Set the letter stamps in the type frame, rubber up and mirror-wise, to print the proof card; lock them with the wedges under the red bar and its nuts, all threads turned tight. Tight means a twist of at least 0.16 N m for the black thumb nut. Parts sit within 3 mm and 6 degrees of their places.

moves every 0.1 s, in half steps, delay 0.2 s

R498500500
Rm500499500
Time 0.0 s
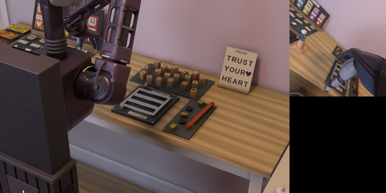C532 R448698643500600500554500584081t513490603i518589604m503590605r489590602l476588586e488620595

Ri498500500m500484499r500491501l500498501
Ri496500500m500463488r500464495l502480506
Ri496500500m501452468r502446473l505455497
Ri497500500m502463463r502456456l506448473
Rm502483472l504466460
hold
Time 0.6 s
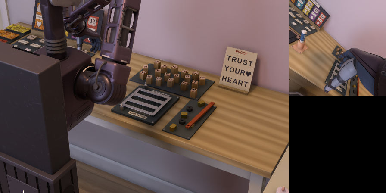C532 R448698643500600500554500584065t513490603i514589604m504545585r490544588l479555590e488620595

Rm500499494l500500487
Rm500500496r500500498l501500498
Rr500500498l500500498
Re498496504
R500502500r500500498e497490508
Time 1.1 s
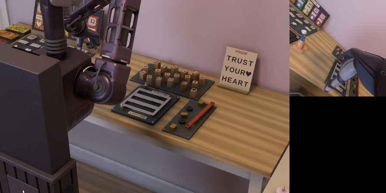C532 R448698643500600500554500584061t513489603i513589604m505536563r491533559l482532552e487620595

Rr500500498e493486511
Re491482513
Re490478517
Re488476521
Re487476524
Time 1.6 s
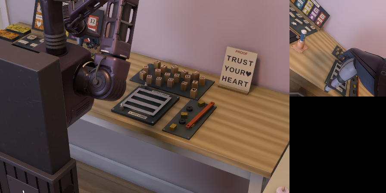C532 R448698643500600500554500584061t513489603i513589604m505536563r491533556l482533550e486617597

Re487474526
Re485474526
Re485476526
Re485478526
Re487480526
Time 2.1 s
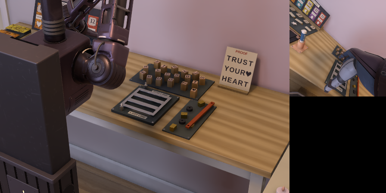C532 R448698643500600500554500584061t513489603i513589604m505536563r491533556l482533550e483610603

Re487482524
Re488486519
R498498500e490488517
Re494490515
hold
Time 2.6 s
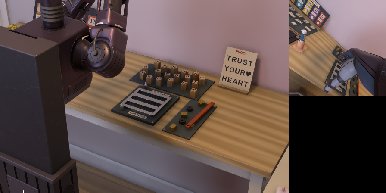C532 R448698643500600500554500584061t513489603i513589604m505536563r491533556l482533550e479605610

R500498498e496496504
R500498498
hold
hold
hold
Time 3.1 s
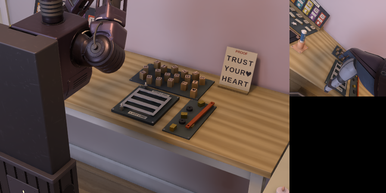C532 R448698643500600500554500584061t513489603i513589604m505536563r491533556l482533550e478603612

hold
R498492500e500492500
R498480500e500482500
R500468500e500468500
R500460500e500460500
R500450500e502452496
R498446500e503452494
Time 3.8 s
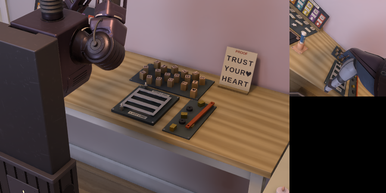C532 R448694643500600500554500584061t513489603i513589604m505536563r491533556l482533550e478599612

R498452498e502456498
R498458498e500458500
R498460500e500460500
R500462500e500462500
R500460500e500460500
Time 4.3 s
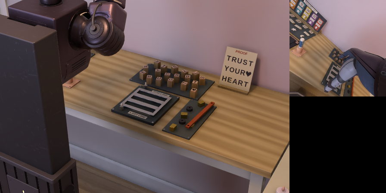C532 R448681643500600500554500584061t513489603i513589604m505536563r491533556l482533550e479587611

R500462500e498460502
R498458500e500458500
R498456500e500458500
R498456500e500458500
R500458500e500458500
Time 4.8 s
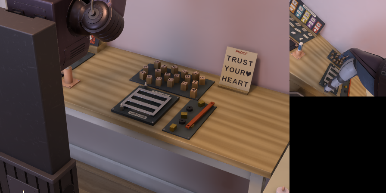C532 R448670643500600500554500584061t513489603i513589604m505536563r491533556l482533550e479576611

R500460498e500458500
R498460498e498460502
R498464500e496462504
R498472500e495468509
R498484500e497480506
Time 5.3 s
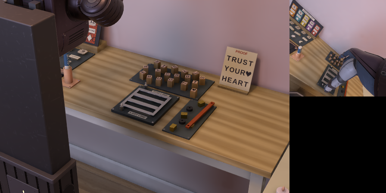C532 R448659643500600500554500584061t513489603i513589604m505536563r491533556l482533550e479565611

hold
R500498500
hold
hold
hold
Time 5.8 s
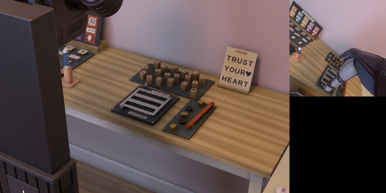C532 R448655643500600500554500584061t513489603i513589604m505536563r491533556l482533550e478560612

hold
R498502496497508508500
R495508491493520523500
R490514487486536538500e547516505
R486518481480554555500e563526505
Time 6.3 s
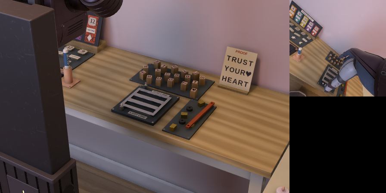C532 R448656642495600499557504582061t513489603i513589604m505536563r491533556l482533550e479561612

R482518480471570568500e585538502
R478514480463588581500e602554498
R477508489454606590500e616570491
R480500500444622595500e621588482
R494494517433636598500e625604466
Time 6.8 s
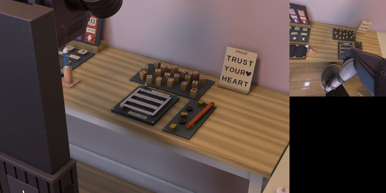C532 R441659637437578498574560529061t513489603i513589604m505536563r491533556l482533550e498569613

R516496534421646600500e623616448
R546506547409654601500
R582526553402656598500
R618554549396658596500
R648584530396656594500
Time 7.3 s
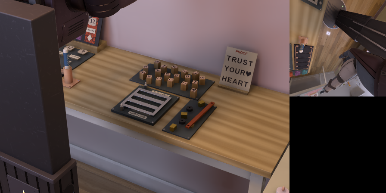C532 R446658648432530567464566434061t513489603i513589604m505536563r491533556l482533550e530597602

R667612499397654590500
R675632460405648581500
R668642423411640570500
R655640390420632561500e506536377
R634626370433622548500e498520392
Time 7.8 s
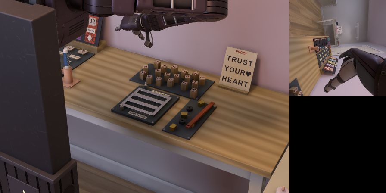C532 R491687648502577563411472537061t513489603i513589604m505536563r491533556l482533550e546625570

R608604365446604536500e493508406
R582580372455586525500
R559556395466566516500
R536534426477544509500
R516516464488522503500
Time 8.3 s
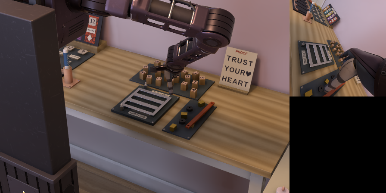C532 R523717612502600508496492600061t513489603i513589604m505536563r491533556l482533550e545630542

R503504492
hold
R496498504500498500500
hold
B502500501
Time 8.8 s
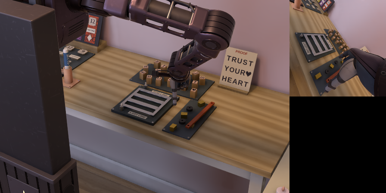C532 R526720604500600500511500599061t513489603i513589604m505536563r491533556l482533550e544630537

B509502506
R498500502 B521504514
B533506522
B543508529
B551510535
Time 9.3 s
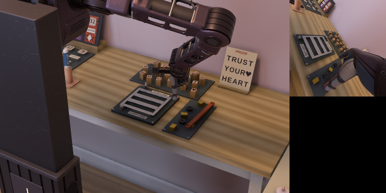C532 R527720611500600501508499600061t513489603i513589604m505536563r491533556l482533550e546630544

B556511538
B559511540
B557511539
B555511538
B550510535
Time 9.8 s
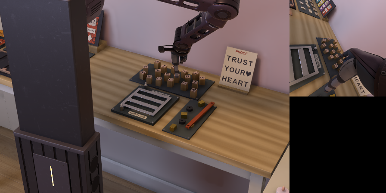C532 R529720654500600500494500600061t513489603i513589604m505536563r491533556l482533550e557630587

B542508529
B532506521
B521504514
B509502507
hold
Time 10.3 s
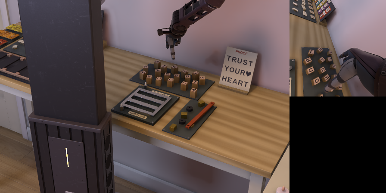C532 R527720688500600500483500599061t513489603i513589604m505536563r491533556l482533550e562629626

hold
hold
hold
hold
hold
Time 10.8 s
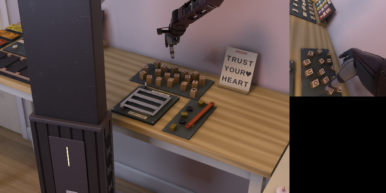C532 R526720688500600500482500598061t513489603i513589604m505536563r491533556l482533550e562630630

hold
hold
R500504496500496500500t500510501i500490501
R503510494500490500500t500512501i500489501
R505514493500486500500t500513501i500485501
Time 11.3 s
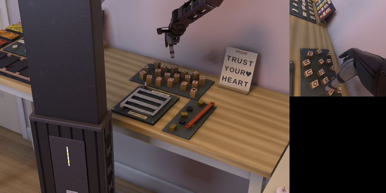C532 R526720689500600500482500598061t513490603i513589604m505536563r491533556l482533550e562630630

R509518491500484500500t500512500i500487500
R511524487500478500500t500512500i500487500
R514528482500470500500t500512500i500490500
R518532478500466500500t500511499i500490499m500500499r500501499l501500499
R519532476500464500500t500502500i500497500m499500500
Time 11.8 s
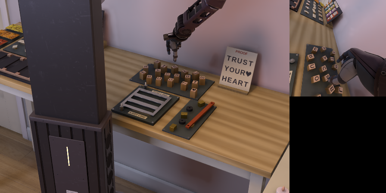C532 R529725686500600500466500594030t513509605i513567605m505536563r491533556l482533550e562630629

R523534471500462500500t500501500m499500500
R525532471500460498500t501511498i501488498m500500499
R523534473500462498500t502527492i503473491m501500497r500500497l500500498
R519534476500464500500t499499500i499502500m501500500r500500501l500500501
R518532478500466500500t499491502r500500501l500500501
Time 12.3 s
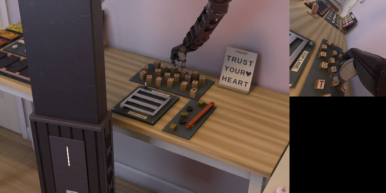C532 R535734679500600500436500577013t513521604i514556604m505536562r491534555l482533549e561634629

R516530480500468500500
R512524485500474500500t500493501
R509518489500480500500
R507514491500486500500
R505512493500490498500
